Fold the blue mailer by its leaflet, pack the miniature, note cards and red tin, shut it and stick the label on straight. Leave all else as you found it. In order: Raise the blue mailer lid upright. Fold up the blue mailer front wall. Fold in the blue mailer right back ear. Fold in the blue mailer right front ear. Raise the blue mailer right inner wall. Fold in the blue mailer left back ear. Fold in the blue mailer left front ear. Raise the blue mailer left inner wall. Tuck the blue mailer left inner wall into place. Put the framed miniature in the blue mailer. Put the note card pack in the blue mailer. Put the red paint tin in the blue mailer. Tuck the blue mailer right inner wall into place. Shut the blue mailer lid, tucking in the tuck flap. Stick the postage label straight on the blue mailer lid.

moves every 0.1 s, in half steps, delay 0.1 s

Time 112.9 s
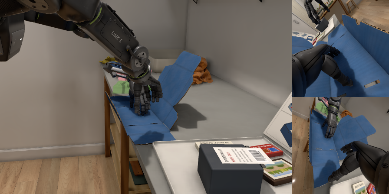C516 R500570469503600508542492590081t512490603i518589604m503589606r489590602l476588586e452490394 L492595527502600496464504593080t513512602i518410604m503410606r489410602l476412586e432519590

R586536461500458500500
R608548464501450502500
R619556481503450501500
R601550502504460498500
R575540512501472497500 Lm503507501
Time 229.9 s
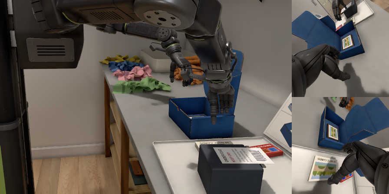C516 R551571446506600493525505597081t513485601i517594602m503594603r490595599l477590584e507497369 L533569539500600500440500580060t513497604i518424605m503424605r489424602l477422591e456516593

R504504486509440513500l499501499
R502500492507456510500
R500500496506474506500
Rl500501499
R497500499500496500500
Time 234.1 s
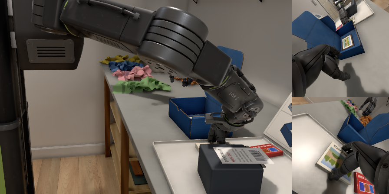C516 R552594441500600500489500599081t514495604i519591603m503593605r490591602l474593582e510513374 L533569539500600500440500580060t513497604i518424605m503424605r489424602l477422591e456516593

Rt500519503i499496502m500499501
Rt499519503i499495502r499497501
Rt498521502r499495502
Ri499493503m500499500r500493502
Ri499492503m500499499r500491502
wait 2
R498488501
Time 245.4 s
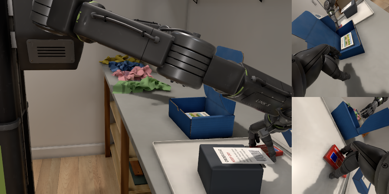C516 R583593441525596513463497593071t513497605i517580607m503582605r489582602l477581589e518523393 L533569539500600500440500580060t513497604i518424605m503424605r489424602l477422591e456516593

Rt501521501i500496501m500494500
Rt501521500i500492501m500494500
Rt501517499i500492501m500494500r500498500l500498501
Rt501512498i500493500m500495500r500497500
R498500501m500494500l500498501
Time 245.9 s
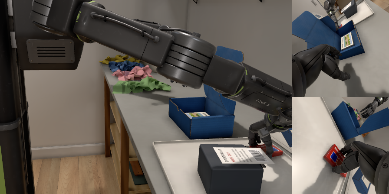C516 R583593441525596513463497593051t512513606i517576607m503576605r489577602l477578590e518523393 L533569539500600500440500580060t513497604i518424605m503424605r489424602l477422591e456516593

Rt501512498i500493500r500497500l500498501
Rt501514497i500492499m500492499r500497500l500497501
Rt501515497i500491499m500492499r500496500l500496501
Rt502517496i500490499m500490499r500495500l500495500
Rt502519496i500489499m500489499r500494500l500495500
R497496499t502520496i500489499r500498500l500496500
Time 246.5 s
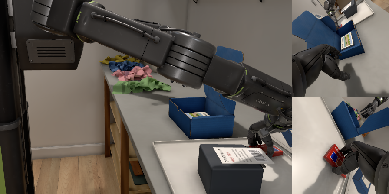C516 R583593441525596513463497593050t513512605i517574606m503574605r489573602l477572592e519523393 L533569539500600500440500580060t513497604i518424605m503424605r489424602l477422591e456516593

R497486499t501521496r501498500
R497468499
R497434499
R497402499r500497500e503446471
R496376500e501434468
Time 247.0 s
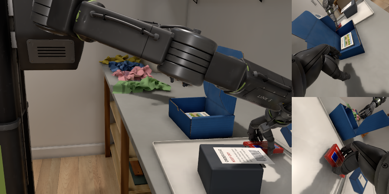C516 R583586441525596513463497593050t513511605i518574605m503574605r490570602l477569592e518518389 L533569539500600500440500580060t513497604i518424605m503424605r489424602l477422591e456516594

R493372499501504502500e493434465
R476408502500524500500e478448446
R460456506500546500500e464460433
R446490509500562500500e459466431
R439500510503568501500e462462441
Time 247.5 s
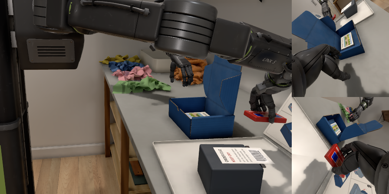C516 R579566442527596507481498598050t513511605i518574605m503574605r490569602l477569592e512505376 L533569539500600500440500580060t513497604i518424605m503424605r489424602l477422591e456516593

R438500511503568501500
R438500511503568501500
R438500511503566501500e478470476
R439500513503566501500t499521496m501490499r500498499e482502480
R440500512503568501500
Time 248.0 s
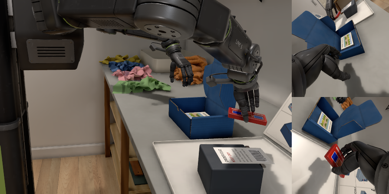C516 R566567443527596493532498595050t513511605i518574605m503574605r490569602l477569592e506498368 L533569539500600500440500580060t513497604i518424605m503424605r489424602l477422591e456516593

R445498512502570499500
R447498511501570497500
R447498511501570497500
R448500510501566497500e527510529
R453500509500560500500e532504535
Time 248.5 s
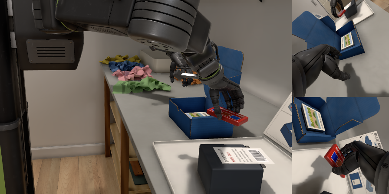C516 R553567445520596481576497565050t513511605i518574605m504574605r490570602l477569592e507504369 L533569539500600500440500580060t513497604i518424605m503424605r489424602l477422591e456516593

R466500505500542500500e526500531
R479500502498526501500
hold
hold
hold
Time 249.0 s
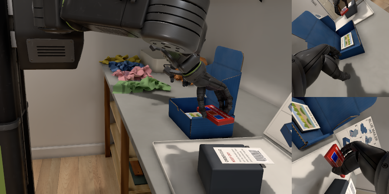C516 R547568446515596477590496544050t513511605i518574605m504574605r490570602l477569592e511504374 L533569539500600500440500580060t513497604i518424605m503424605r489424602l477422591e456516593

hold
R484504543500512500500e537496553
R470508587500524500500e572468620 Le500502500
R460510619500530500500e588424684
R462508623499530498500e568396711
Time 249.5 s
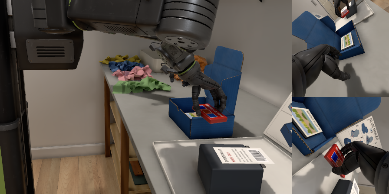C516 R543569458512596476594497533050t513511605i518574605m504574605r490570602l477569592e521499391 L533569539500600500440500580060t513497604i518424605m503424605r489424602l477422591e456516593

R469504615499522498500e536402698
R476502606e509424677
R480502602e490444655
R486502601e485470628
R504504596
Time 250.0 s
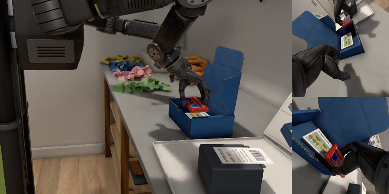C516 R538571483510596474597497524050t513511605i518574605m504574605r490570602l477569592e524482430 L533569539500600500440500580060t513497604i518424605m503424605r489424602l477422591e456516593

R524506587
R540512565
R545514542
R534524520
R519534506
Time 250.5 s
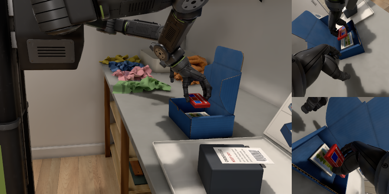C516 R546574497509596474597497524050t513511605i518574605m504574605r490570602l477569592e523488441 L533569539500600500440500580060t513497604i518424605m503424605r489424602l477422591e456516593

R506542499
R501544497
R501544497
R501542497
R498534496
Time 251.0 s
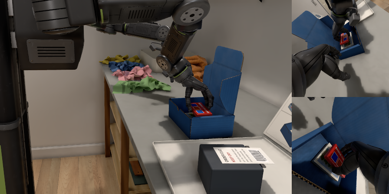C516 R547584498510596474597497524050t513511605i518574605m504574605r490570602l477569592e523496442 L533569539500600500440500580060t513497604i518424605m503424605r489424602l477422591e456516593

R498524496
hold
R499504498
hold
hold
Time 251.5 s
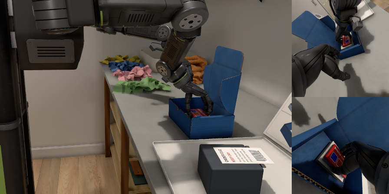C516 R547587498510596474597496524050t512511605i518574605m504574605r490570601l477569592e523498443 L533569539500600500440500580060t513497604i518424605m503424605r489424602l477422591e456516593

hold
Rt500516498i499492501m500492499r501498500 L502492508490480507500
R498498496t500505500i500497500m500497500r500499500 L504488520480458513500
Rt500499500i500501500m500501500r500501500l500501500 L507484530473444517500
Rt500499500r500502500l500502500 L506484533471440518500
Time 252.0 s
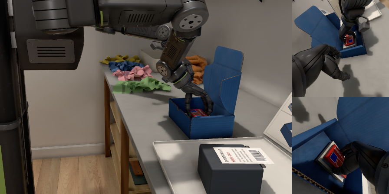C516 R547587497510596474597497524052t512510605i518574606m504574605r490570601l477569592e524498443 L534567542495599490425503566060t513497604i518424605m503424605r489424602l477422591e453516595

R499496498t500499500i500502500m500502500r500503500l500503500 L506484533471440518500
R499494498t500498500i500503500m500502500r500503500l500503500 L506484533472440515500
R499486498t500493500i500506500m500506500r500507500l500504500 L505484531472442515500
R499478498t500492500m500505500r500506501l500505499 L505486531472442515500
R499474498i500501500m500502500 L514488526468444517500
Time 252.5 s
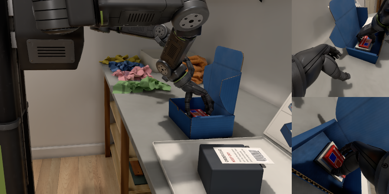C516 R547585498510596474597497524064t512503605i518580606m504580605r490577602l477576592e524497442 L535564549493593464403502525060t513497604i518424605m503424605r489424602l477422591e447515597

R498474496500496500500i500498500m500498500l500504499 L530492522464448517500e506496499
R494478489502480508500 L571500509456462515500e545518483
R493480483503460514500e515492431 L610510498448472512500
R492482477506446520500e518508399 L637516488441480509500
R493484474507442521500e515512392 L641520479440482507500
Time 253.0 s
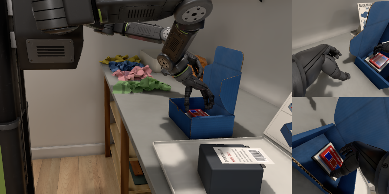C516 R546580496508597477590502543065t512500605i518578606m504578605r490578602l477579590e526494432 L553564550496573432400492497060t513497604i518424605m503424605r489424602l477422591e458520591

R491484475507440521500e506498410 L618518466450486504500
R490482478507440521500e500486425 L588518453462488502500
R489482479507440521500e496476438 L554516439479492500500
R488484477508440523500 L529516432
R489484476508442523500e494486451 L511510449
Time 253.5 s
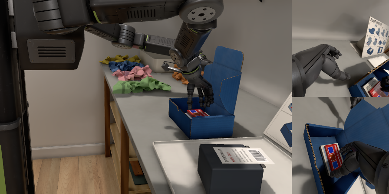C516 R544577491501599484560513579065t512500605i518578606m504578605r490578602l477579590e526491415 L572567540500552415401488492060t513497604i518424605m503424605r489424602l477422591e475530576

R493488479509444520500e495500457 L503504471
R495510487508462514500
R497534495
R497542499501494502500
R497532499
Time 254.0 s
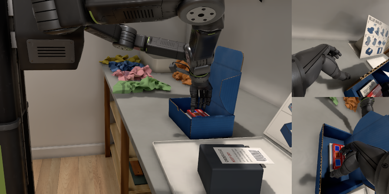C516 R543580489495599487536514592065t512500605i518578606m504578605r490578602l477579590e526494410 L573568536501553415401488492060t513497604i518424605m503424605r489424602l477422591e476531576

R497520499
R498514496
R498510496
R498510496
hold
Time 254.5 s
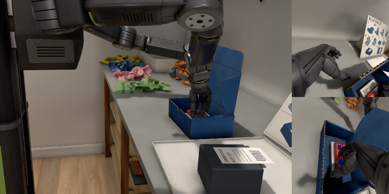C516 R543583489496599488536513592065t512500605i518578606m504578605r490578602l477579590e526496410 L573568536501553415401488492060t513497604i518424605m503424605r489424602l477422591e476531575

hold
Rm499501501
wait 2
Ri500500499 L501500497
hold
Rm499502501
L499498498
Rm499503501
Ri500500501 L497498499
